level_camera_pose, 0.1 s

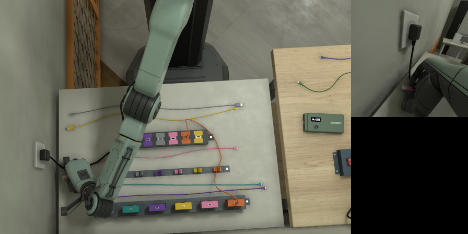R -383 1413 66, -45 89 -6, -26 -6 96, 11, tips 23 36 129, 23 79 131, 7 52 89, -13 48 80. Base. Camera 2269, 0 98 20, 100 0 0
R404853267455589494474494596011t500500500i500500500m500500500r500500500 B500500500

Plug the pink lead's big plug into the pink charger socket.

R405852266456590491473496596010i500498499r500500499
